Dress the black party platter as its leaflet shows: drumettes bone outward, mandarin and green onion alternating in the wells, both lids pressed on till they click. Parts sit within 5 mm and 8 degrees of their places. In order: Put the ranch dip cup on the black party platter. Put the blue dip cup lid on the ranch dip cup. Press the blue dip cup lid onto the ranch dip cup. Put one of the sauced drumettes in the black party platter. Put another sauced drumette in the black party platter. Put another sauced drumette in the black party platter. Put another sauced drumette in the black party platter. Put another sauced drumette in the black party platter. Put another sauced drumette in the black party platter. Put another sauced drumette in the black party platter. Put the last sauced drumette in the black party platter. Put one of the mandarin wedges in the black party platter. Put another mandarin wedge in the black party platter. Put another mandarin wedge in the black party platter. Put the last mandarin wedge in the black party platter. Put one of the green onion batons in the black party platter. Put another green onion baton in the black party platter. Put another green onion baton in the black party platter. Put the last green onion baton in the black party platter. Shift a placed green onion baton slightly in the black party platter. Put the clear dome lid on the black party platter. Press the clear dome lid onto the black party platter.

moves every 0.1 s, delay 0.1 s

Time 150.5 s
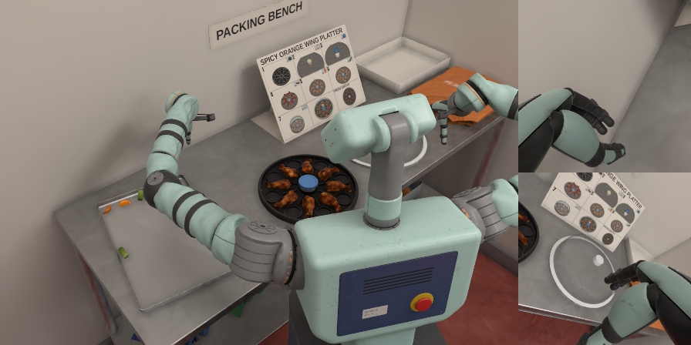C541 R620695517500600500480500598081t513490603i518589604m503590605e684653446 L444724552500600500530500404023t513479605i518442606m504443605e446689456

hold
hold
hold
hold
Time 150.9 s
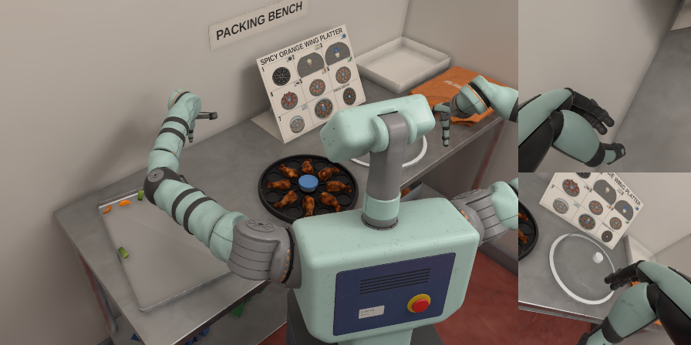C541 R622695516500600500481500598081t513490603i518589604m503590605e682653443 L446723553499600500528500404023t513479605i518442606m504443605e444689457

hold
hold
hold
hold
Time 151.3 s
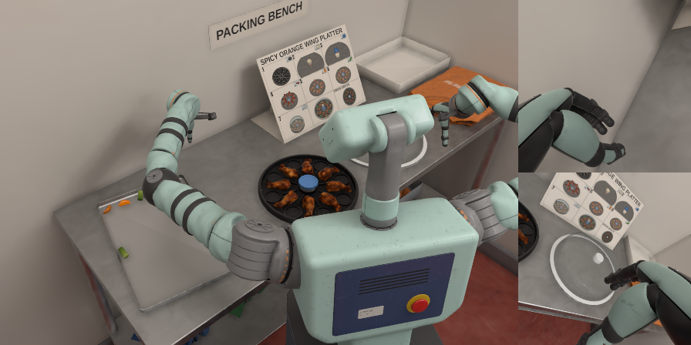C541 R621695516500600500481500598081t513490603i518589604m503590605e682653443 L445723553500600500529500404023t513479605i518442606m504443605e444689457

hold
hold
R500504499e499504503 L500505499e502510503
R500513500e496505500 L500515499e501524505
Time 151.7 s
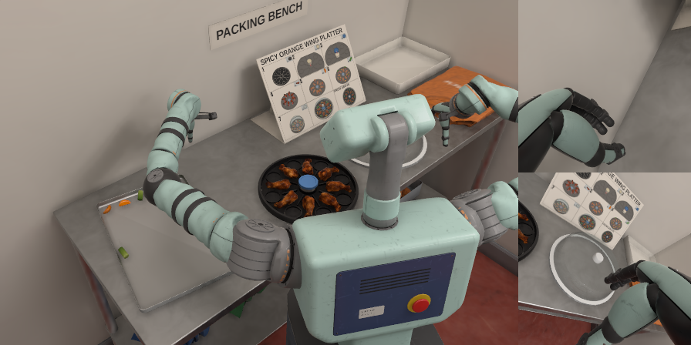C541 R621695516500600500481500598081t513490603i518589604m503590605e682653443 L446724553499600500529500404023t513479605i518442606m504443605e444689457

R500520500499500500500e492504497 L499523500499500500500e499534506
R500523500e488501494 L499524500e498537506
R499521499e487500492 L500520499e496534504
R500513497501500500500e487501490 L500513498e495529504
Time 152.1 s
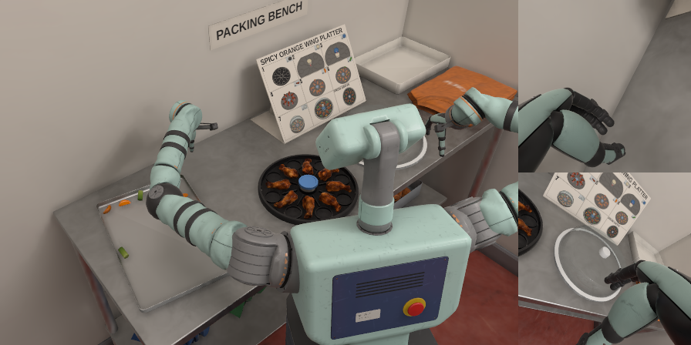C541 R621706517500600498481502598081t513490603i518589604m503590605e679654441 L446735553500600499529499404023t513479605i518442606m504443605e444703458

R501504495e489501490 L500502497501500500500e497520504
R502498496e494499495 L500495497e499509502
hold
R501498498
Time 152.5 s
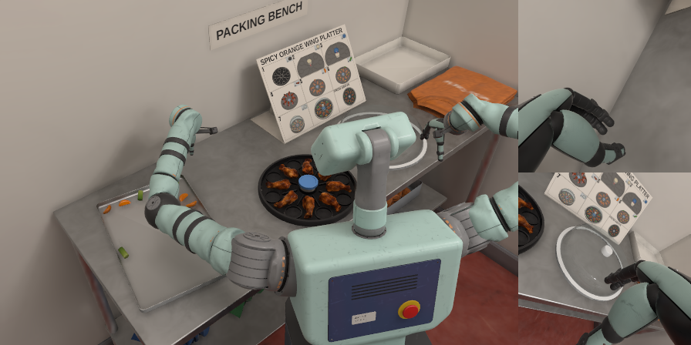C541 R621708516500600499481501598081t513490603i518589604m503590605e674654436 L445736553500600500529500404023t513479605i518442606m504443605e441711459

hold
hold
L497499496500498500500
R500499499501500500500 L491499491500496500500t500499500i499502500m500501500
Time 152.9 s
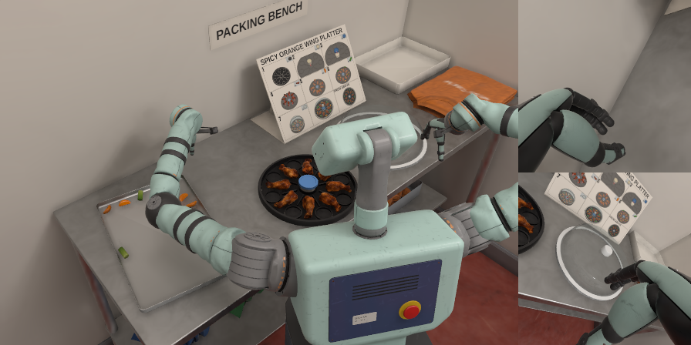C541 R621708516500600499481501598081t513490603i518589604m503590605e674653437 L446736553500600500529500404023t513479605i518442606m504443605e442711459

L481499482500491500500t500498500
L470499473500485500500t500494499i499505499m500502500
L461499465500480500500t500497500i500503500m500502500
L454499459500476500500t500496499i500504499
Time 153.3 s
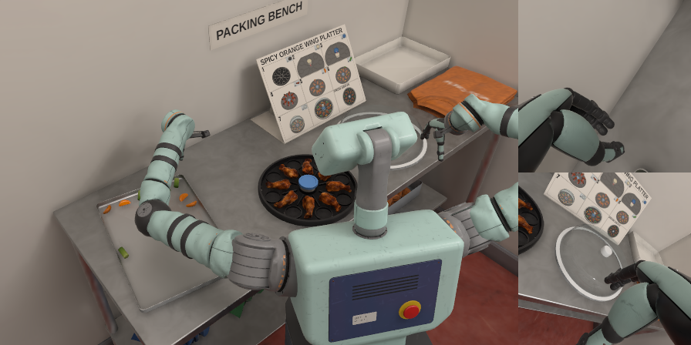C541 R621708516500600500481500598081t513490603i518589604m503590605e674653436 L435736544499600500545500411018t513475604i517446605m504445605e437711453

L450498456500474500500t500493498i500506499m500503499
L449499455500474500500t500501500i500499500m500501500
L450500455499474500500
L450501455499474500500t500504501
